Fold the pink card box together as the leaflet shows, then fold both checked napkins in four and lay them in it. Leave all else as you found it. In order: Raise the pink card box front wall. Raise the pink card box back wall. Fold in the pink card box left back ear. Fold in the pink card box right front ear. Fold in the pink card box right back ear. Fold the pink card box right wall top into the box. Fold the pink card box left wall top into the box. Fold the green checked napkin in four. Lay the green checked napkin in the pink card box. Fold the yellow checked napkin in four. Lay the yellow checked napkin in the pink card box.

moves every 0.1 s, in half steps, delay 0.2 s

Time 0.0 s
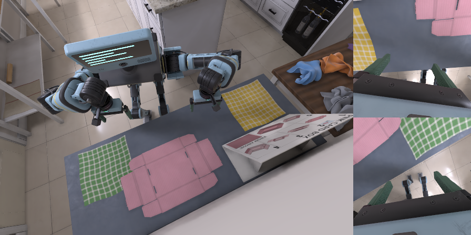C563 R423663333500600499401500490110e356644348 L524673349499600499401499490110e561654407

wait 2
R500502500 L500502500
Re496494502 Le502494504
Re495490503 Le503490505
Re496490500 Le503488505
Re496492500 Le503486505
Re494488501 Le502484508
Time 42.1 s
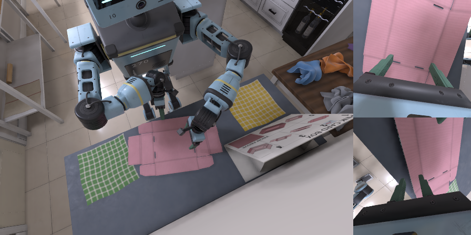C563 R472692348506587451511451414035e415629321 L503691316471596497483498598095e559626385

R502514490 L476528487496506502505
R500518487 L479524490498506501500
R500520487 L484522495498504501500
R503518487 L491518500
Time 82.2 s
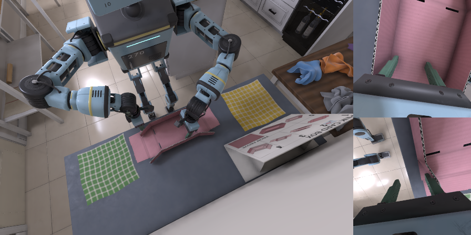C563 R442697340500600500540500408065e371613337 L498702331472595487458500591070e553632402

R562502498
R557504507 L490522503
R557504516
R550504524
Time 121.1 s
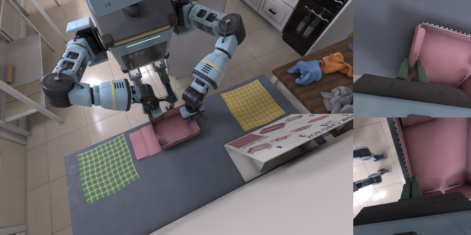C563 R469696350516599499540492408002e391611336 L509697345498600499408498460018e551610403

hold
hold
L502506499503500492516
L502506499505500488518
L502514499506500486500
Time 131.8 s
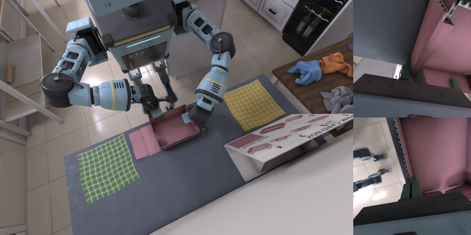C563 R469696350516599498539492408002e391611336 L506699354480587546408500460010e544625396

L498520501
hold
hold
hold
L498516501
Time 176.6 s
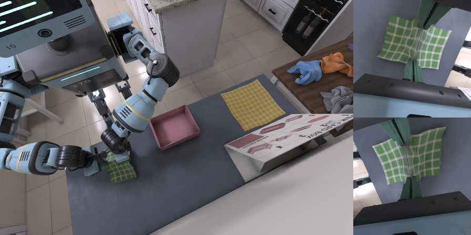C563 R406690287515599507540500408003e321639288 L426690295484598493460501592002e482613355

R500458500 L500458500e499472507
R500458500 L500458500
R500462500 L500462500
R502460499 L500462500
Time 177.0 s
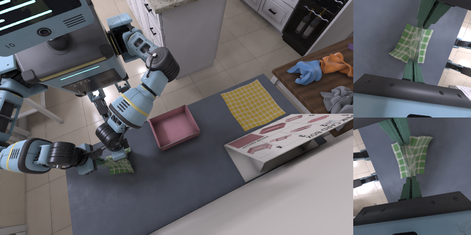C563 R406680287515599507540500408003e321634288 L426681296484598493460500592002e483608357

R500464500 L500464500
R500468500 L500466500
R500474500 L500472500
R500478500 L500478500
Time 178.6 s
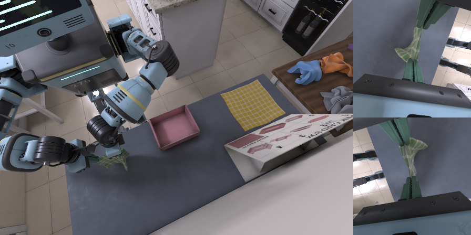C563 R406668287515599507540500408003e322629287 L426669296484598493460500592002e483602359

R498486505e496486500 L499486507e498484505
R495472513 L495470513
R492460520 L491458518
R490454521 L490456521
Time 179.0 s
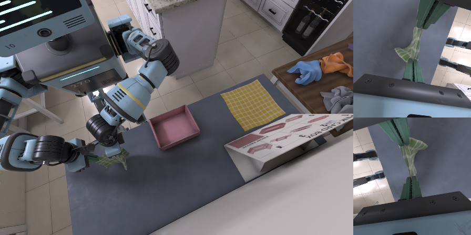C563 R406666288515599507540500408003e322627287 L426667297484598493460500592002e483601360

R492452520502500499500 L490454521
R492454520 L490454521
R492460520 L492460520e500476513
R494466514 L494466514e499478512
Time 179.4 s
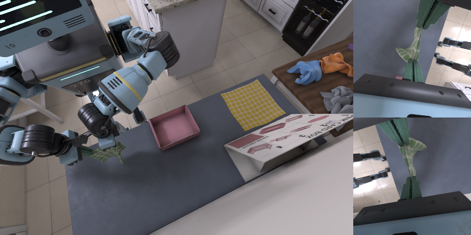C563 R404656293516598507540500408003e321623287 L424657301484598493460500592002e483596363

R497482508500500500500 L497480508e498488505
R499494503
hold
hold
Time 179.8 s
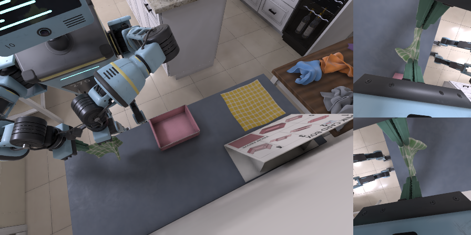C563 R403651295516598507540500408003e320619288 L423651304484598493460500592002e483592365

hold
B500501500
B500504500
B500507500
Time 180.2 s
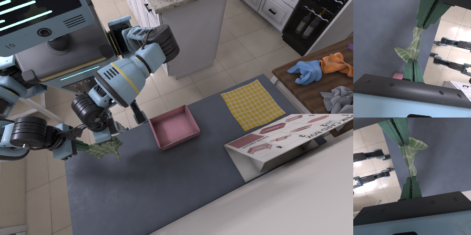C563 R403651295516598507540500408003e320619288 L423651304484598493460500592002e483592365

B500511500
B500515500
B500519499
B500522499
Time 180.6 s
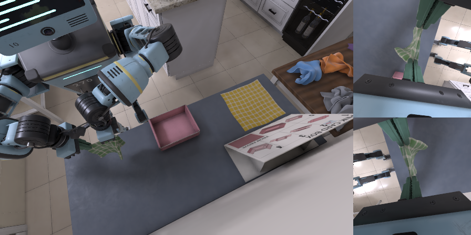C563 R406651297516598507540500408003e323619289 L426651305484599493460500592002e486592366

B500525500
B500528500
B500531499
B500533499
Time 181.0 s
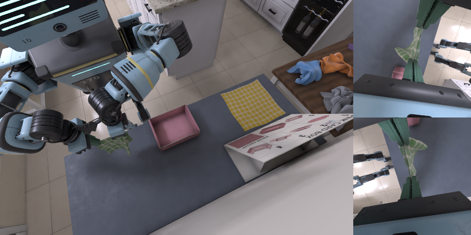C563 R415651301516598507540500408003e331619293 L435651309484598493460500592002e495592370

B500534499
B500536500
B500537500
B500538499
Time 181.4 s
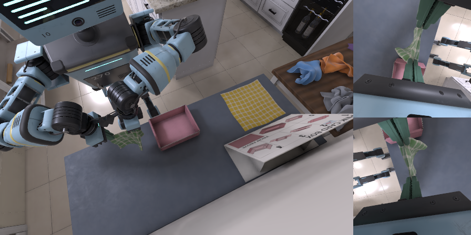C563 R428651307516598507540500408003e344619299 L449651315484598493461500592002e507592375

B501538499
B501538499
B500537499
B500536499
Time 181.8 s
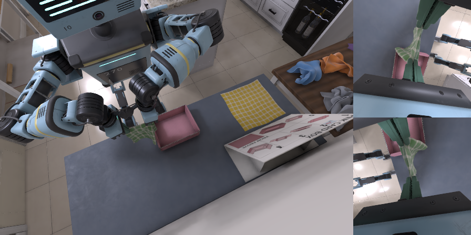C563 R444650314516598507539500408003e359619305 L464651322484598493461500592002e523592382

B500535500
B500533500
B500531499
B500529499
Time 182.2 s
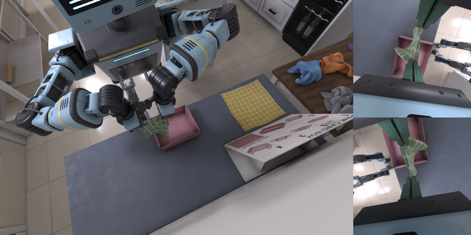C563 R458651320516598507539500408003e374619312 L478651328484598493461500592002e537592388

B500526500
B500523500
B500520499
B500516499
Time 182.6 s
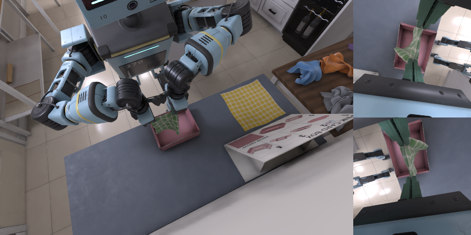C563 R468651324516599507539500408003e385619317 L488651332484598493461500592002e549592393

B500512500
B500509500
B500505500
hold
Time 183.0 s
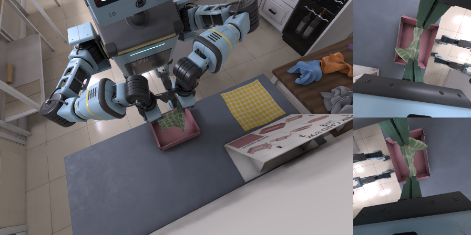C563 R475651327516599507539500408003e392619320 L495651336484598493461500592002e556592396

hold
hold
hold
hold
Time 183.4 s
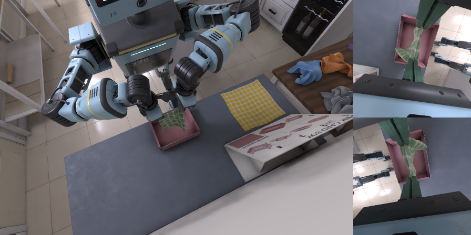C563 R475651327516598507539500408003e393619321 L496651336484598493461500592002e557592396

hold
hold
hold
hold
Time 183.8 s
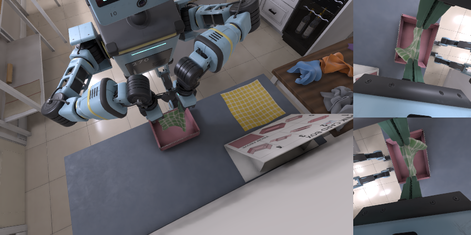C563 R475651328516598507539500408003e393619321 L496651336484598493461500592002e557592396

hold
hold
R497512508 L497512508500498500500
R495524513500498500500 L495524516
R495538516 L493538517
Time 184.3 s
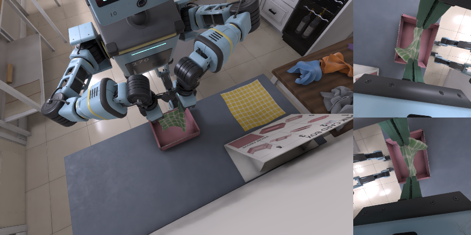C563 R475651328516598507539500408003e393619321 L496651336484598493461500592002e557592396

R494548514 L494548514
R495552507 L497552508e504516494
R499550498 L502550499e501514493
R504542491 L506542490
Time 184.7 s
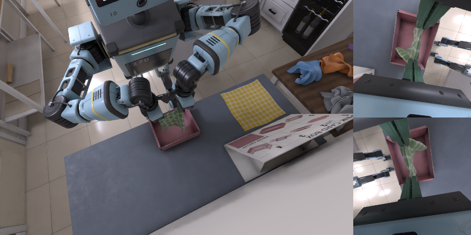C563 R474658331516599507540500408003e391624320 L495659339484599493461500592002e558595396

R510534479 L510532479
R514522466 L513522469
R517512458 L517512458
R520506454 L520506454
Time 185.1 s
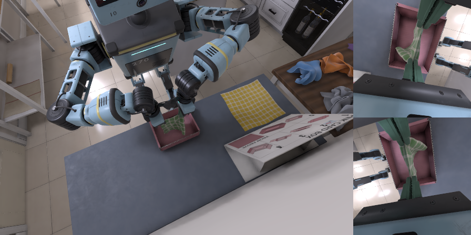C563 R475668329516598507540500408003e391629320 L496668337484598493461500592002e558599394

R520506454 L521504456
R518506460 L518506460
R513504469 L513506469e487508487
R507506483e506496499 L509508482e492500493
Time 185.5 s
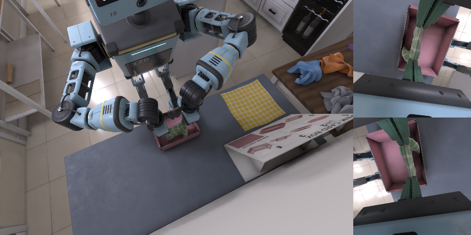C563 R479670319516598508540501408003e395630320 L500670328484598493460500592002e556603390

R502510495 L502510495e496500497
R496518506 L497516508e501506497
R493524517 L493524517
R488530526 L490530525
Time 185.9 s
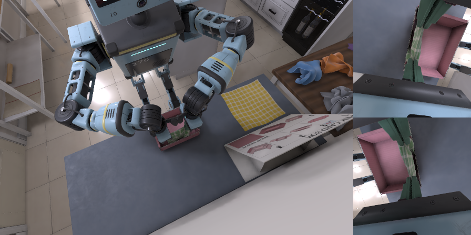C563 R481671315516598507540500408003e397630320 L502672323484598493461500592002e555604389

R487532531 L487532531
R485534532 L485534532
R485536532 L486536534
R486538534 L486538534
